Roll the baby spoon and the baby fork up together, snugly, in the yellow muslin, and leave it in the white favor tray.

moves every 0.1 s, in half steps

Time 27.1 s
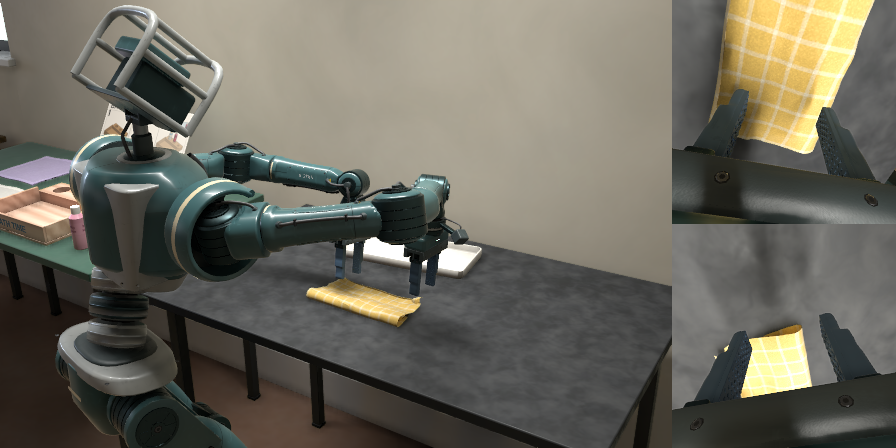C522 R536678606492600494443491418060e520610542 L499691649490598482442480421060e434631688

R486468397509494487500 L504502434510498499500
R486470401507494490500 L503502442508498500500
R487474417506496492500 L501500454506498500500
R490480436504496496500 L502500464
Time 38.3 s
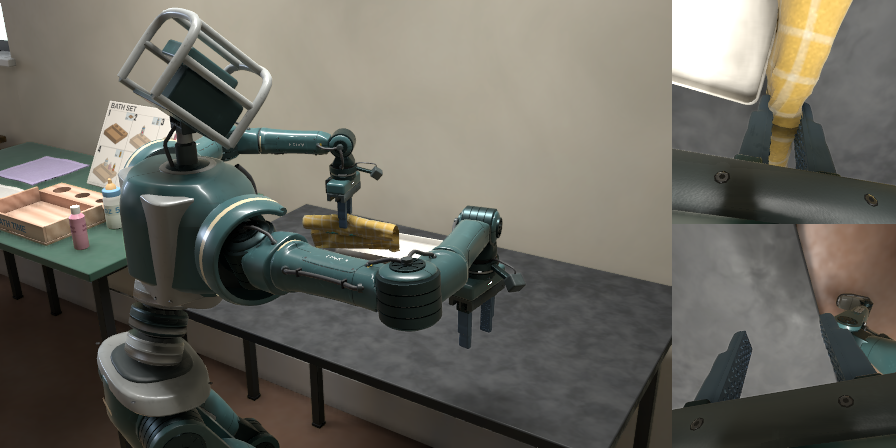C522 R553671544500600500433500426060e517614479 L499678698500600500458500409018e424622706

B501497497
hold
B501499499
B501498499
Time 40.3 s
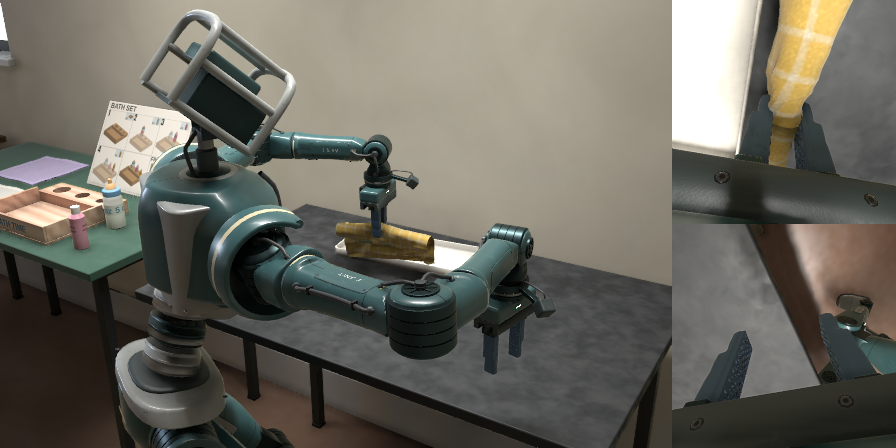C522 R561671523500600500427500432060e519614461 L520678680500600500451500413018e446622695

B501497497
hold
hold
hold
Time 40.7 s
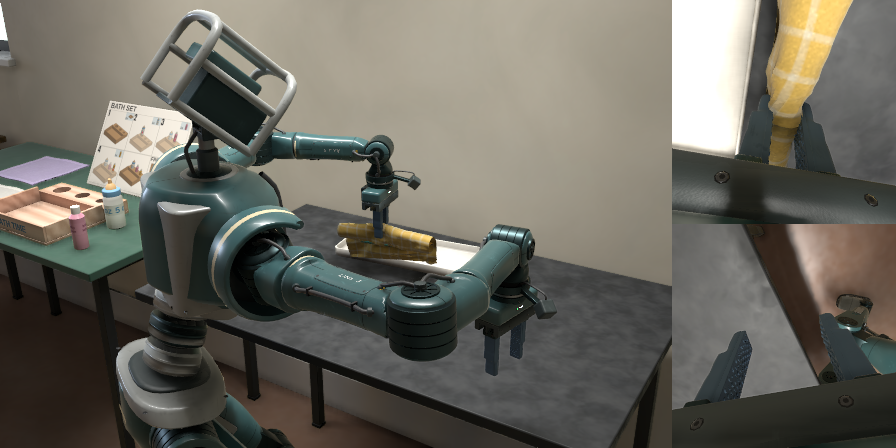C522 R561671523500600500427500432060e519614460 L521678680500600500450500413018e447622694

hold
hold
hold
hold
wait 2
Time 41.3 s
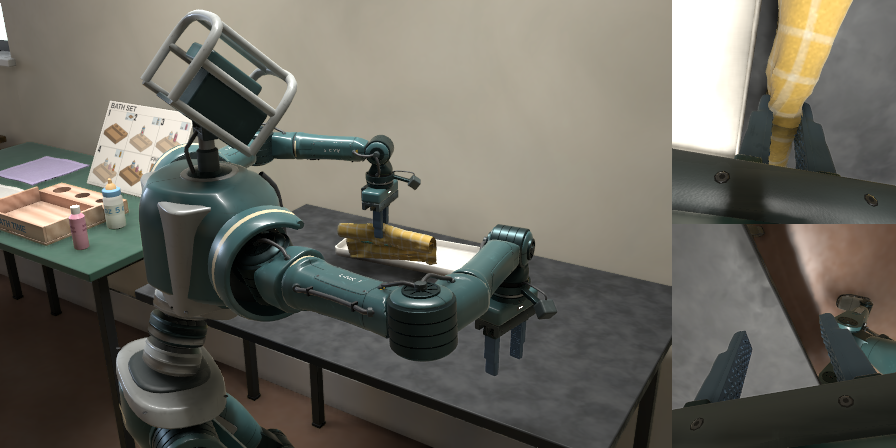C522 R561671523500600500427500432060e519614460 L521678680500600500450500413018e447622694

L510534529
L520564561500498500500
L531568578502498500500
L541546582508500496500
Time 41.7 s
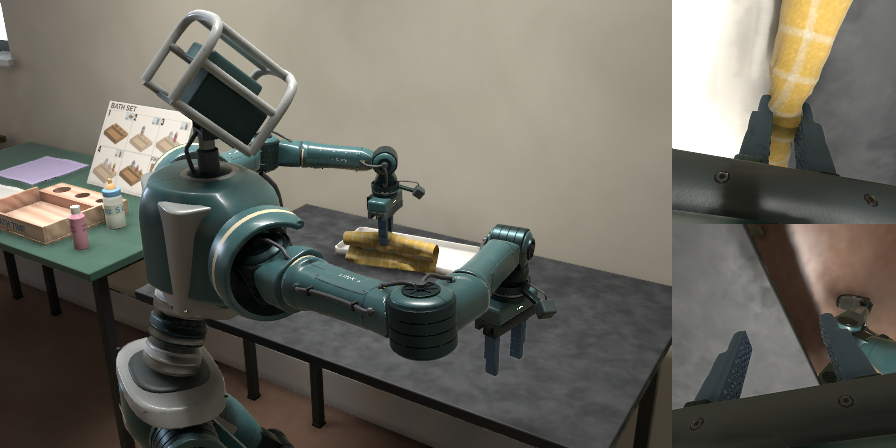C522 R561671523500600500427500432060e519614460 L526689692500600501451501413018e450626693

L545532583512500493500
L545528583512500493500
L545526580514500493500
L540524572517500491500
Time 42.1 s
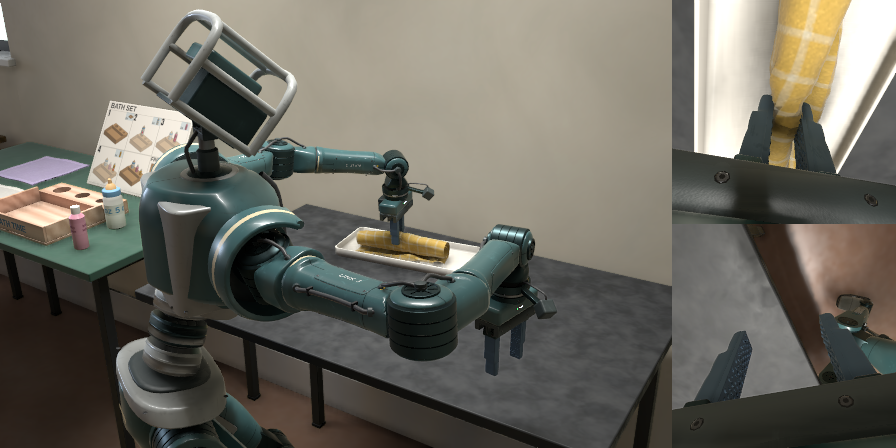C522 R561671523500600500427500432060e519614460 L535696709505600509452510413018e459629688

L533520556521500487500
L524516541527500484500
L511510519537500480500
L500506498545500477500
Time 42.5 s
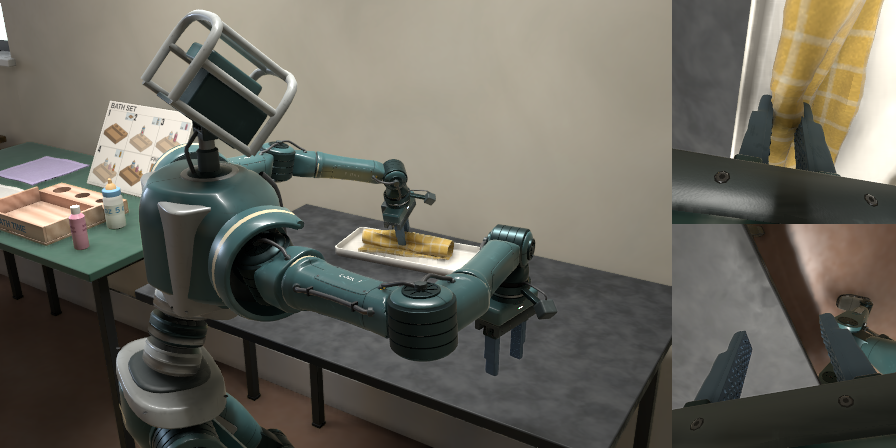C522 R561671523500600500427500432060e519614460 L539698716517594531454535418018e459630688

L489506481545502475500
L484508471541500478500
L482508465533500480500
L484502465525500484500
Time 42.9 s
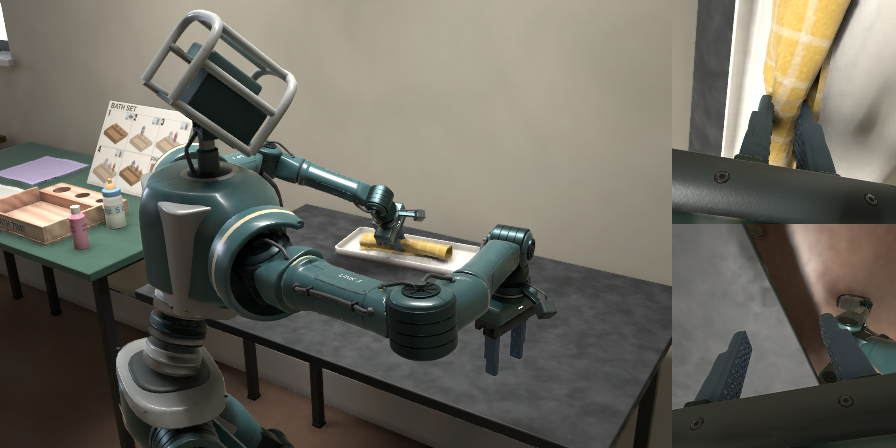C522 R561671523500600500427500432060e519614460 L535700709530578554462562432018e450630692

L484502471506500496500
L489504479488500507514
L495500488486500509500
L498500496492500504500
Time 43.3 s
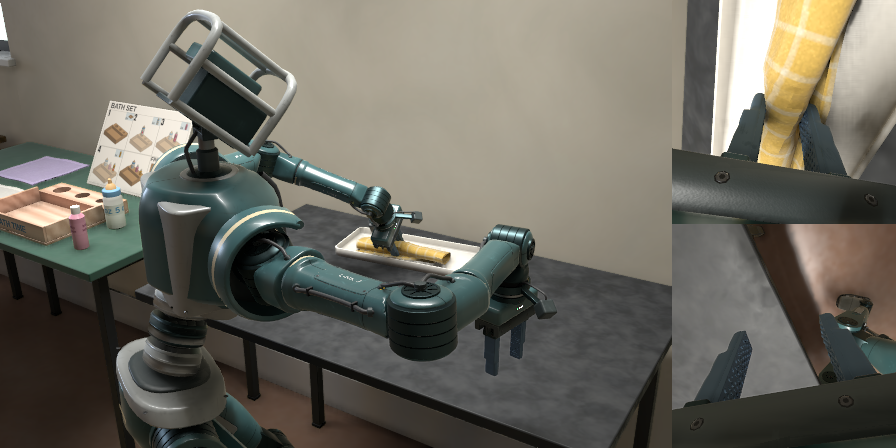C522 R561671523500600500427500432060e519614460 L534699706529581551460559429032e448630693

hold
L498502498
L489480485
L478452467498500502540
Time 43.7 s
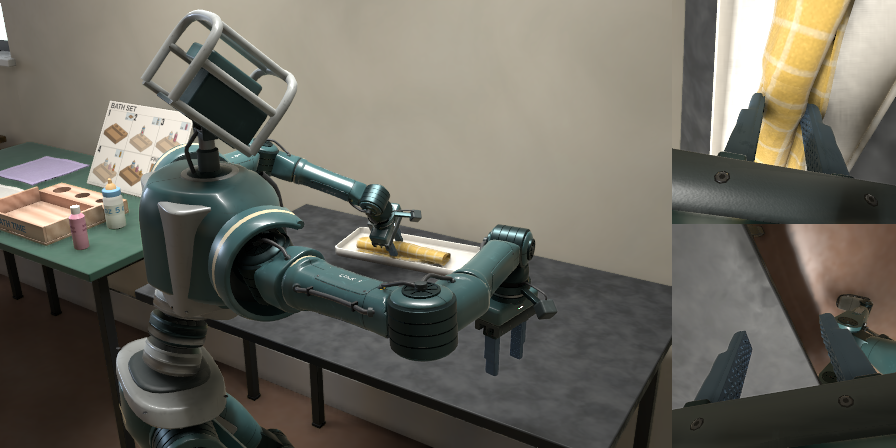C522 R561671523500600500427500432060e519614460 L532697704528582550460558429033e448629693

L457428456486500507540e465460516
L435422452475500514540e451454519
L410432461465500520540
L392446472461500522540
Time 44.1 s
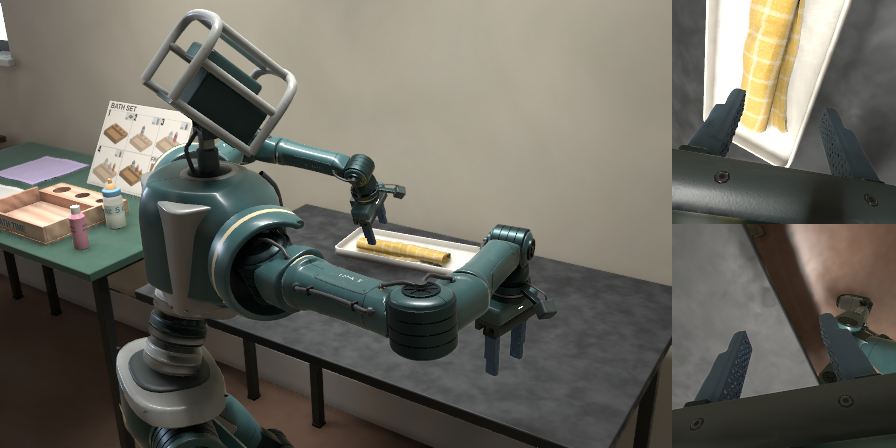C522 R561671523500600500427500432060e519613460 L517682695519592534455539420069e437621697

L383456481459500522540
L385460485461500522537
L403466488469500518500
L427474490479500511500
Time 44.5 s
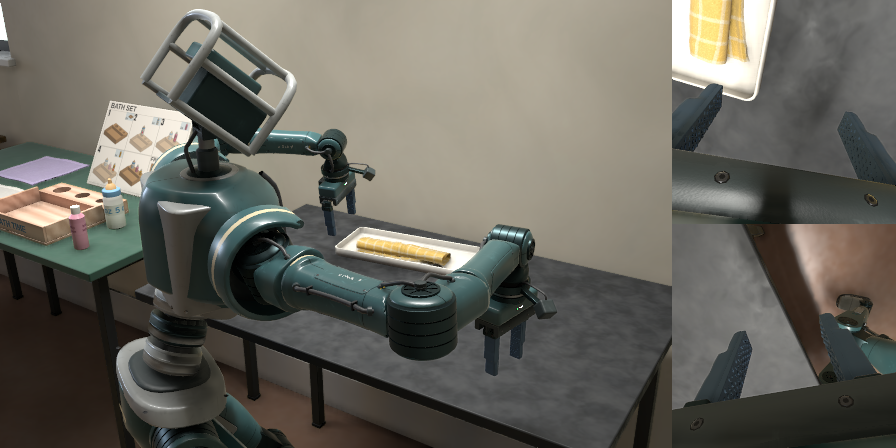C522 R561671523500600500427500432060e519613460 L495674692507599512452513414105e419619699

L458486496
hold
L498500500
L502500500500500502500
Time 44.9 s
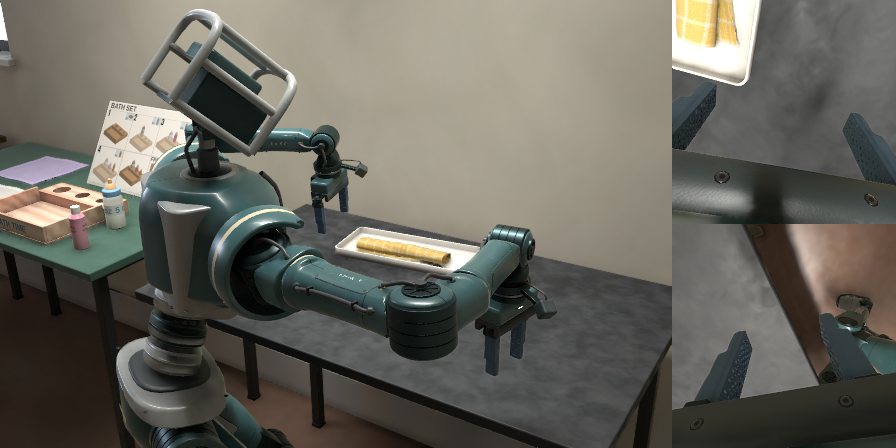C522 R561671523500600500427500432060e519613460 L492673692505599509451510413110e414619699

hold
hold
L500500500
hold
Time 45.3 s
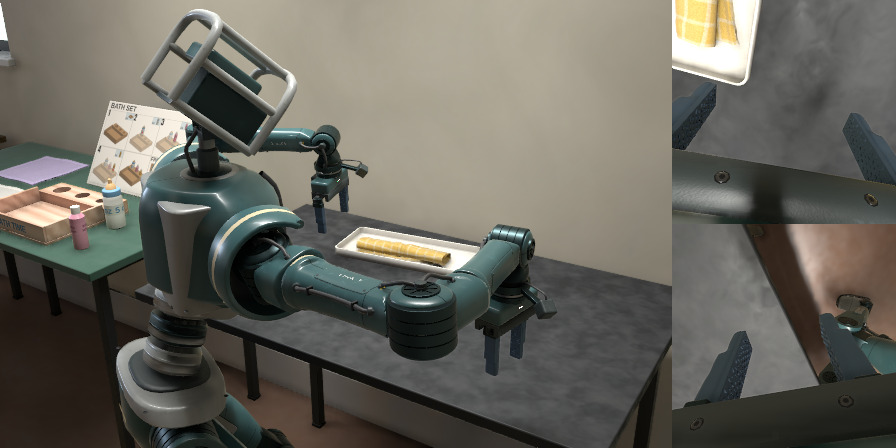C522 R561671523500600500427500432060e519613460 L492673692505599509451510413110e415619699

hold
L500500502
hold
hold
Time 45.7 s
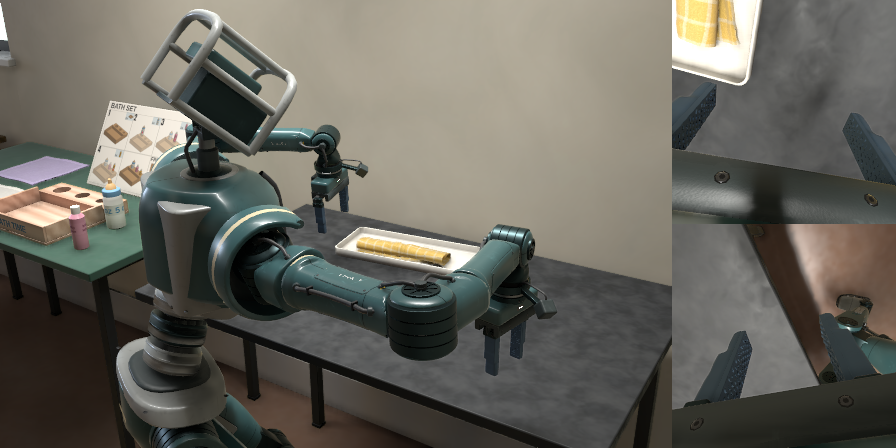C522 R561671523500600500427500432060e519613460 L492673692505599509451510413110e415619699

hold
hold
hold
hold
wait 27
done
